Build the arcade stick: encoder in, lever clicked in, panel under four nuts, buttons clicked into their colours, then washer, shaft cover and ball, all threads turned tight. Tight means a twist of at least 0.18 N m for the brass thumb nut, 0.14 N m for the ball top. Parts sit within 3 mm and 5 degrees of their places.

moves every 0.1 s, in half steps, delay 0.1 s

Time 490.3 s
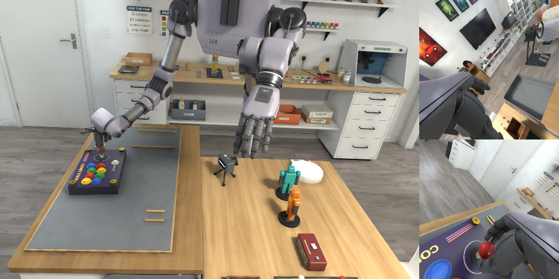C529 R388687547501600500451501587038t515520625i523574626m505573626r488541558l472540553e452623584 L529591413500600500541500591096t515512623i526395624m505394625r484394622l460398603e549601488

R502502501499390502500r500499506l500499504
R500500500499390502500l500499504
R500500500499388502500r500500503
R502500501498388499500
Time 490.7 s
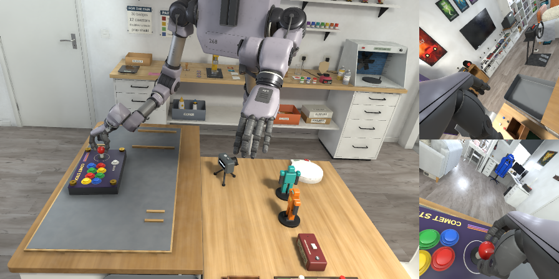C529 R389687548500600501401500514038t515520625i523573626m505573625r489540565l473538558e459622610 L529592413500600500541500591096t515512623i526395624m505394625r484394622l460398603e549601488

R502500501498388499500l500500501
R500498500498392499500
R500498500498396499500
R500498500496404499500
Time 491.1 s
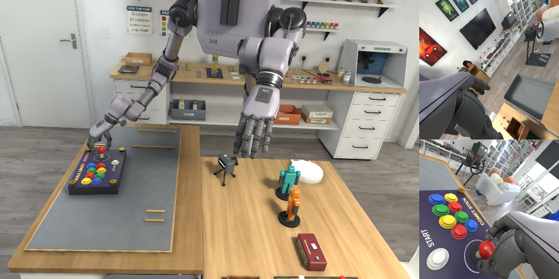C529 R389687548500600502416501445038t515520625i523573626m505573625r489540566l473538559e453615624 L529592413500600500541500591096t515512623i526395624m505394625r484394622l460398603e549601488

R499500502496408499500
R497498501498416499500
R498498499499420497500
R500500500499420497500
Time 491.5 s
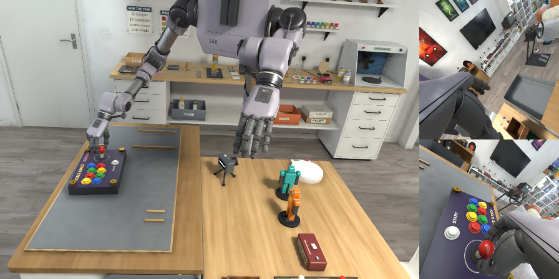C529 R389687548499600501474501403038t515520625i523573626m505573625r489540566l473538559e436603631 L529592413500600500541500591096t515512623i526395624m505394625r484394622l460398603e549601488

R498498499499418497500
R498498499501414498500
R499496497501404498500
R501496498499396497500
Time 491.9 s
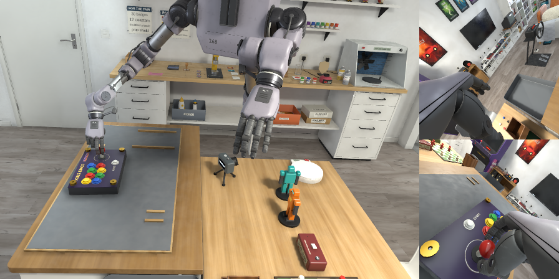C529 R389688548499600501529502404038t515520625i523573626m505573625r489540566l473538559e426599625 L529592413500600500541500591096t515512623i526395624m505394625r484394622l460398603e549601488

R499496497499390497500
R499498497501392496500
R501498496501390496500
R501498496501388498500
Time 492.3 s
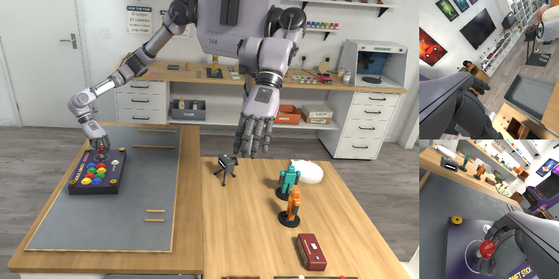C529 R388687548499600499590501455038t515520625i523573626m505573625r489540566l473538559e422604605 L529592413500600500541500591096t515512623i526395624m505394625r484394622l460398603e549601488

R501500498503390499500
R501500496504390499500
R501498496504392501500
R503498499502406501500
